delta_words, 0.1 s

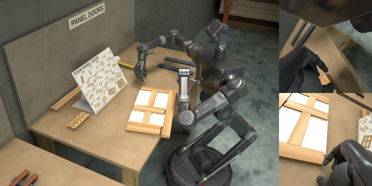R 46 1036 1686, 24 96 -11, -45 0 -89, 14, tips 15 26 124, 15 67 125, 6 43 75, -10 40 66, -21 39 60. L 297 1034 1553, -23 97 12, -45 0 -89, 14, tips 15 -26 124, 15 -67 125, 6 -43 74, -10 -40 66, -21 -39 60. Base. Camera 1100, 1 57 82, 100 -1 0

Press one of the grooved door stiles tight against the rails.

R down 1 away 3 tipaway 0 close 1t500500500i500500500m500500500r500500500l500500500 L away 3 tipaway 0 close 1t499500500i501500500m500500500r500499499l500500500 B502516500
